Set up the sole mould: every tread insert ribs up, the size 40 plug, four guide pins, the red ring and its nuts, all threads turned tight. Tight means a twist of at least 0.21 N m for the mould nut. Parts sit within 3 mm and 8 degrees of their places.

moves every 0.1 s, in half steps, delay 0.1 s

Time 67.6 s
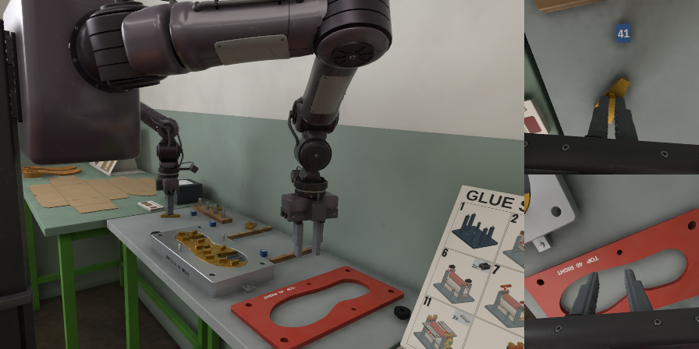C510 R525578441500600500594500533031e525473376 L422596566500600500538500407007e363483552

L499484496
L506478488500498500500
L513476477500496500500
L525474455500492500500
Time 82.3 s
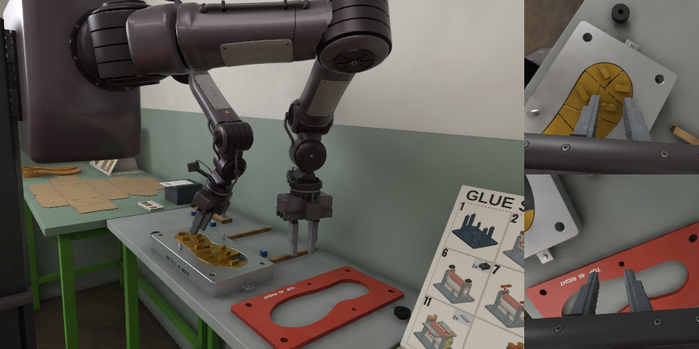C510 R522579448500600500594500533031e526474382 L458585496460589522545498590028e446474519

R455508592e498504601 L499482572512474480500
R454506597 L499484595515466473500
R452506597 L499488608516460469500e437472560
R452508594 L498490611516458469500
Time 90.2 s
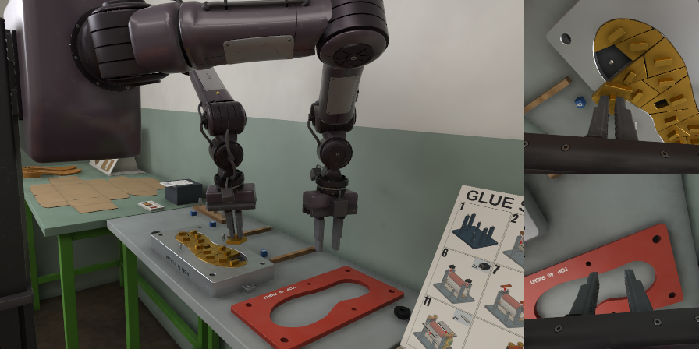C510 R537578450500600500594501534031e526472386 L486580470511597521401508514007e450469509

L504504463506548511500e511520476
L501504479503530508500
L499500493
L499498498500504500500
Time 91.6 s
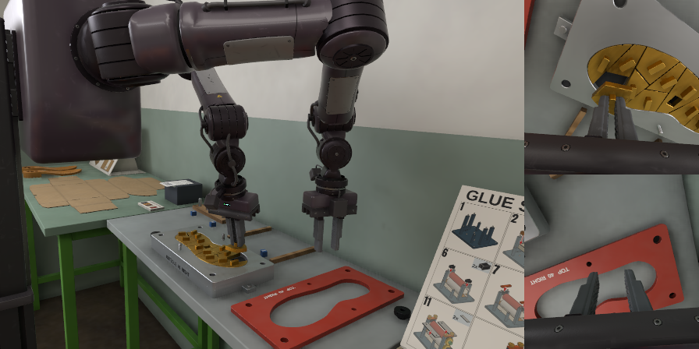C510 R537578450500600500594501534031e526472386 L487582463511597521411500546007e453472503

L497506500
L499512498
L499518498
L499520498e501526502
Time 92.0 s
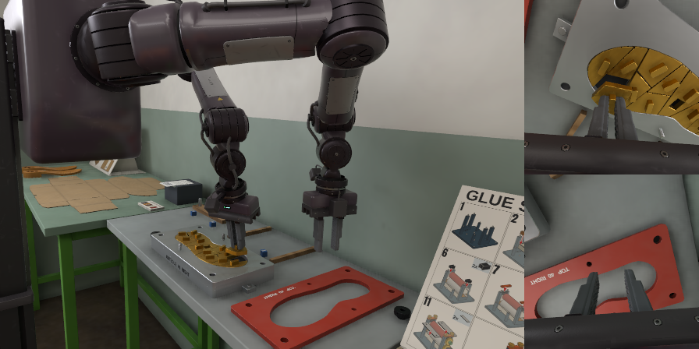C510 R537578450500600500594501534031e526472387 L488584463511597521411500546007e454473502

L497520500e501534504
L498518501e501532504
L497514500
L497510500500500500510
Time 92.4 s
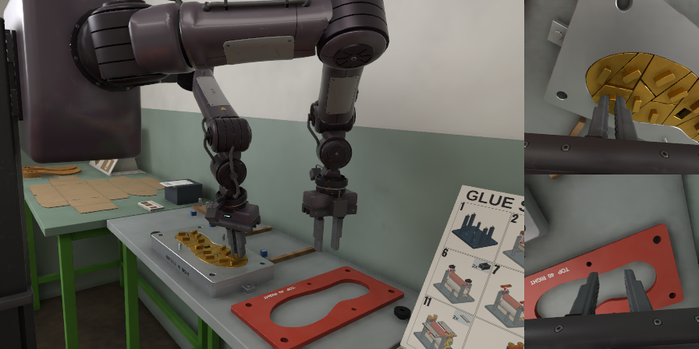C510 R537578450500600500594501534031e526472387 L488588463511597522411500546007e454479503

L496504498
hold
hold
hold
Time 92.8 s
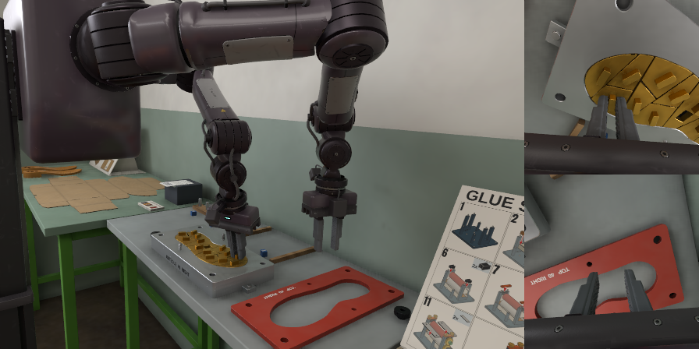C510 R537578450500600500594501534031e526472387 L488589463511597522411500546016e454480503

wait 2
L497492500
R497498502 L497484502
R491500507 L494478512499496498500
R481502518 L491476525498490497500
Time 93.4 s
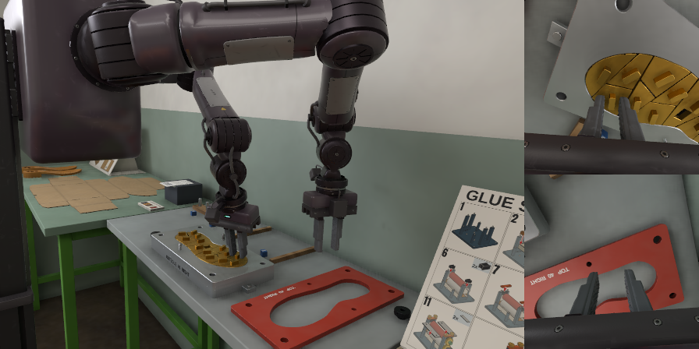C510 R537578450500600500594501534031e526472387 L488588463511597521411500546017e454479503

R467502536 L486476550495482497500
R456504550 L480478572492472496515
R442506566 L476480595489464496500
R434508575 L473484608489458496500
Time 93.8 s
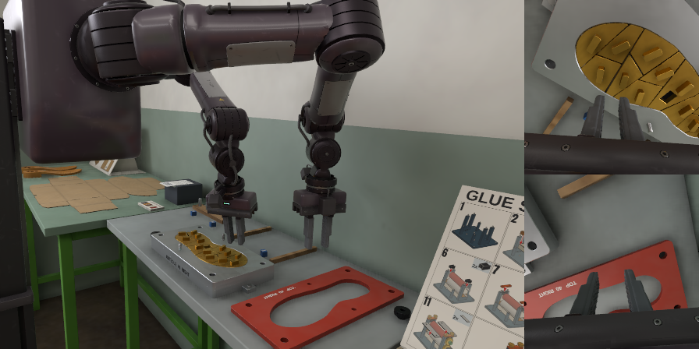C510 R531579457499600500594501534031e526474393 L485583473510598519406503533017e449476515

R431508577 L471488612490454497500
R430506576e482512583 L471490612490454497500
R430506576e477510584 L471490612490454497500
R433508576502500499500e475516581 L470492610490454497500
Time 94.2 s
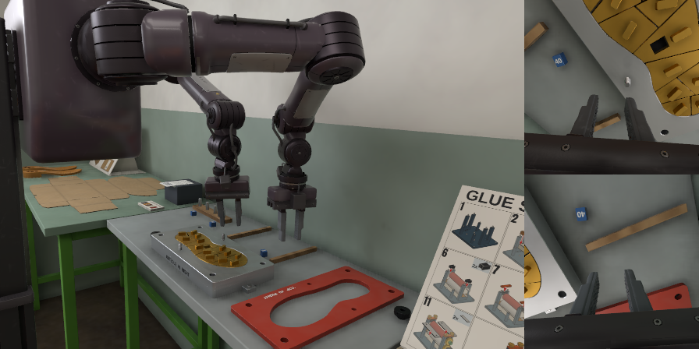C510 R517581475500600499594501534031e524477410 L480580498507599514400507499032e433473535

R439508568e471516574 L471496612490454497500
R451504554 L471498612490456500500
R466502537 L472496614490456500500
R479504519 L473498611493454501500
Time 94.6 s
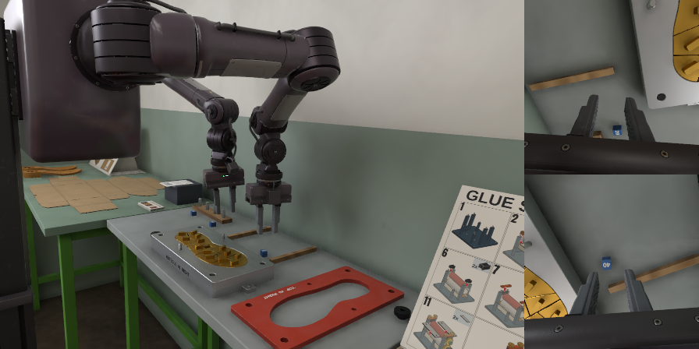C510 R504583490500600500594500534031e518480425 L474579523504600508407507464032e414473547

R489502506 L474500609494454502500
L475500607494456502500
L478498594494460502500
R500498497 L480500577494468502500
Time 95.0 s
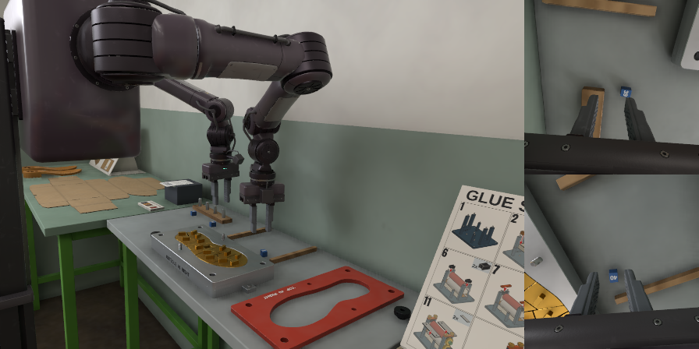C510 R501584493500600500594500534031e516481429 L468579548501600503425503434032e402474552

L485500552498478501500
L492498529500486500500
L497498510
L498498501500498500500
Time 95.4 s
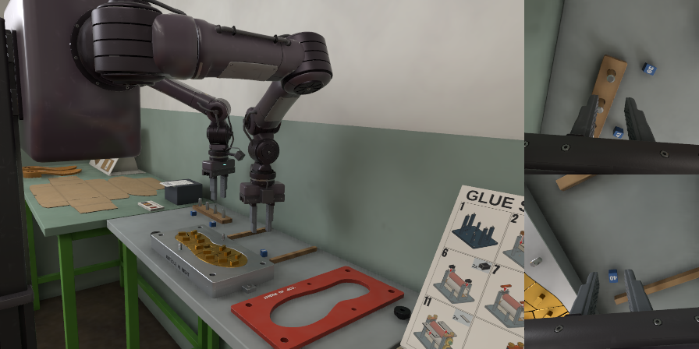C510 R501584493500600500594500534031e516481428 L465580561500600500438500421032e399476553

hold
hold
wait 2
R502500496 L501498494
L502498493
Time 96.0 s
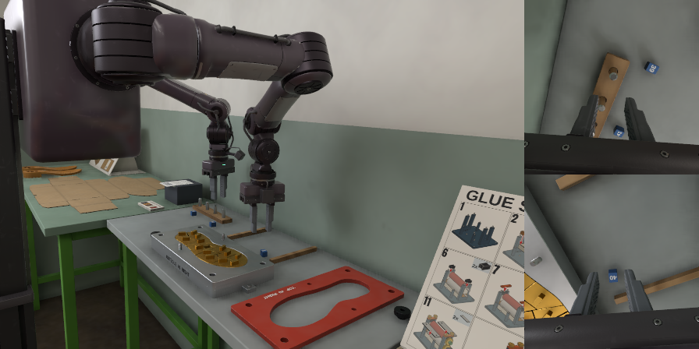C510 R501584493500600500594500534031e516481428 L465580562500600500439500421032e399476553

L502498493
R499498496
hold
R500498497
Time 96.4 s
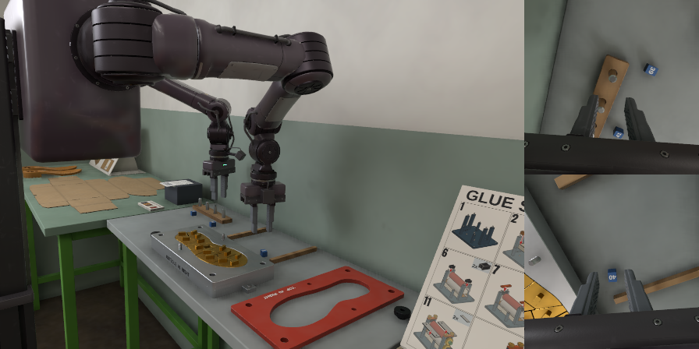C510 R501584493500600500594500534031e516481428 L465580561500600500439500421032e399476553

R502504493
R505514483
R506524475500498500500
R507532474
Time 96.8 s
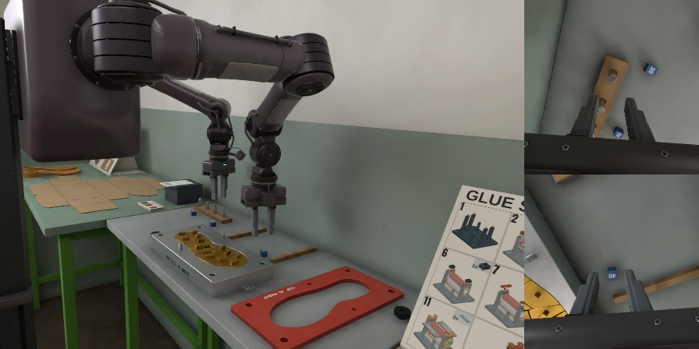C510 R502586491500600500594500534031e517481427 L465580561500600500439500421032e399476553

R505536478
R504534486
R502528493
R499520496
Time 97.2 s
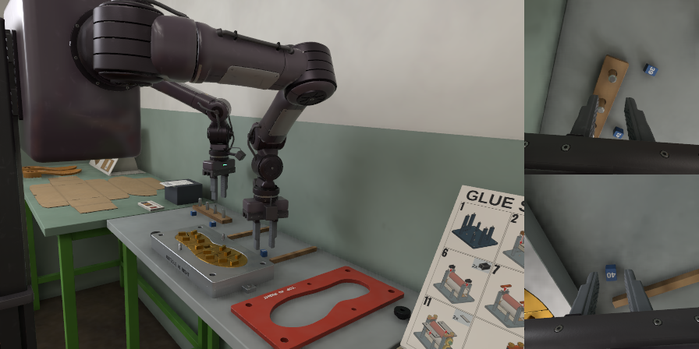C510 R503594487500600500594500535031e518486425 L465580561500600500439500421032e399476553

R498512497500498500469
hold
hold
hold
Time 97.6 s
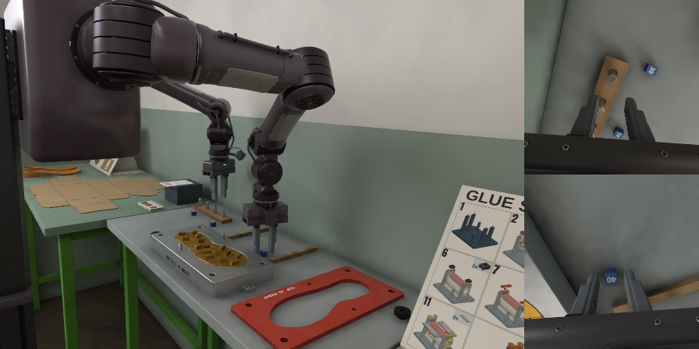C510 R503596487500600499593500536023e517487426 L465580561500600500439500421032e399476553

hold
R500498497
R500494497
R500486497
R496476495503496500500
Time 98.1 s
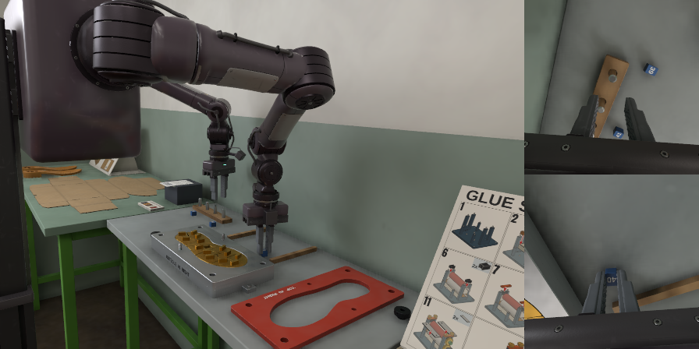C510 R503596487500600500593500536013e517487426 L465580561500600500439500421032e399476553

R489468493501488502500
R480466491500472500500e499468506
R466464489500450500500e497462510
R452466487500430500500
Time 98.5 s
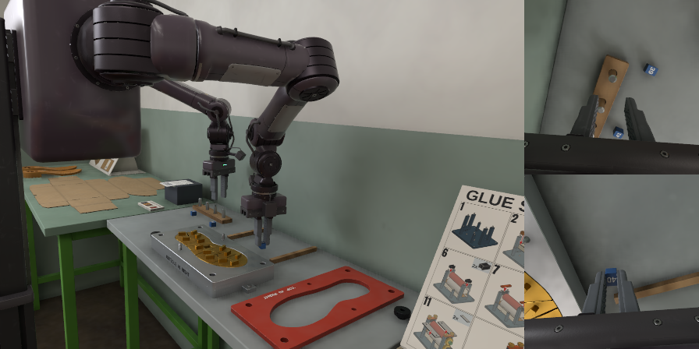C510 R501590487500600500589500546013e518482424 L465580561500600500439500421032e399476553

R441470483500414500500
R434476478500404500500
R433482479500400500500e483464524
R433488479500400500500e476468531
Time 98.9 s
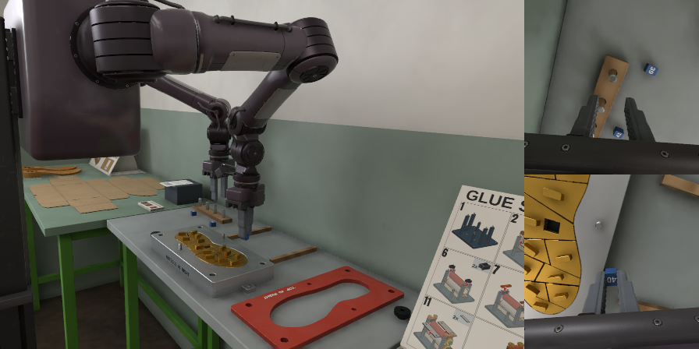C510 R489583484500600500545500590013e517474427 L465580561500600500439500421032e399476552

R433494479500402500500e475474533
R437498481500408500500e475476530
R448502483500420500500 Le510496497
R459504487500438500500
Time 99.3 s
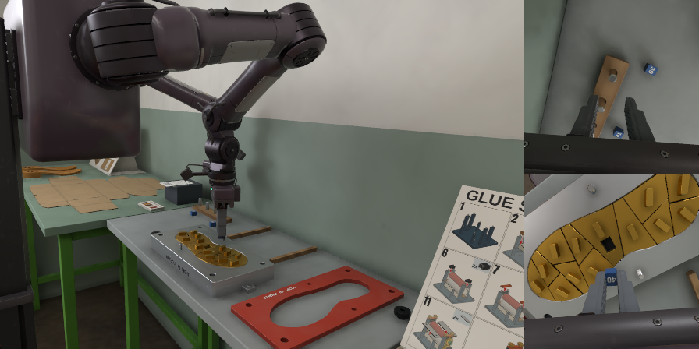C510 R474582480500600500472500596013e511468434 L465580561500600500439500421032e399476552

R474506490500458500500 L500496497
R484506492501478502500
R492502496501492502500
hold
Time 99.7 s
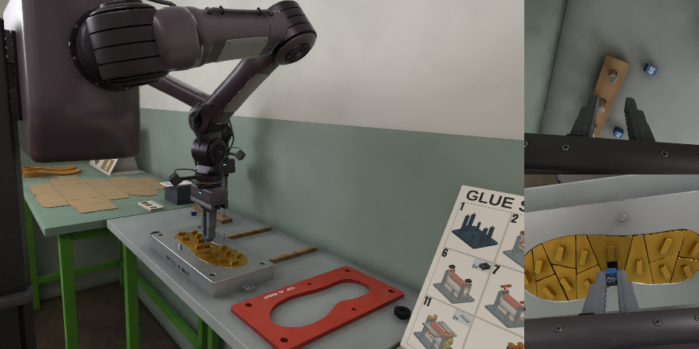C510 R468583478500600500441500580013e508466437 L465580561500600500439500421032e400475552

R500498497
R500498497500500500500
hold
R499502498 L503502495
R499506498 L511512489
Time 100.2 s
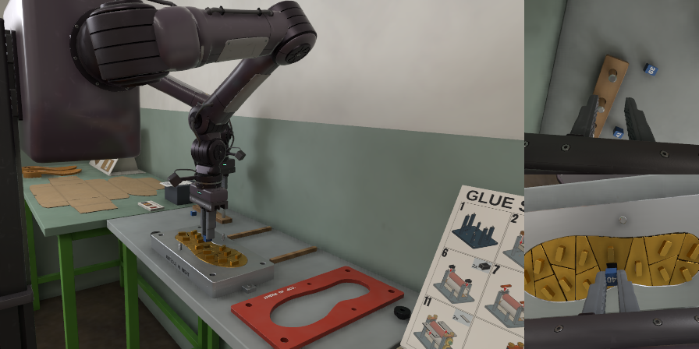C510 R467583478500600500440500580013e508466437 L465580561500600500439500421032e400475552

R500512497 L516524485
R500518497 L518532484
R499520498 L514534486
R498518497499498498500 L508532491
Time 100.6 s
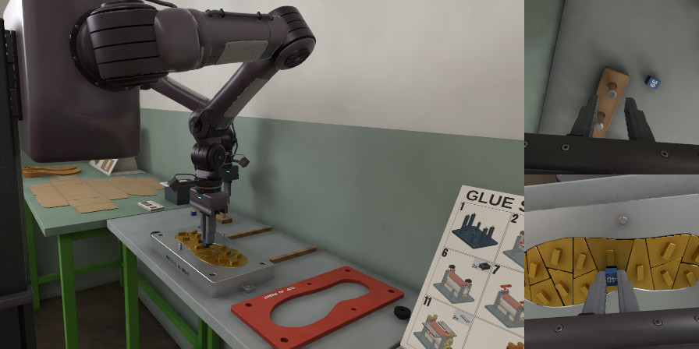C510 R467587478500600500440500580013e508468438 L469586558500600500439500421032e404478551

R498514497 L503528495
R499510498 L499518496
R500506497501500502510 L498510497500500500468
R499502496501500502509
